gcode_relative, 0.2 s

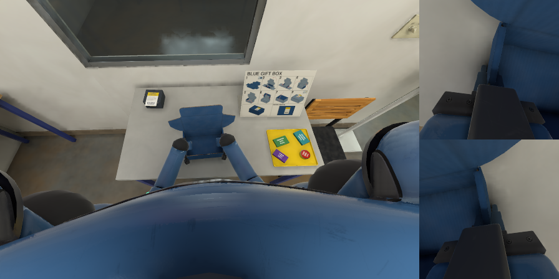R 461 -132 24, 39 -3 -92, -1 -100 3, 15. L 456 110 24, 38 2 -92, 0 -100 -2, 14. Base. Head -6 66. Camera 82 -5 918, 41 -4 -91, -11 -99 0

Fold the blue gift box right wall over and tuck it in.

T1 G91 G1 X0.2 Y0.6 Z12.2 A0.3 B0.5 C-0.1 S35.9
T2 G91 G1 X-0.7 Y-1.7 Z8.0 A-0.8 B1.0 C-0.3 S35.8
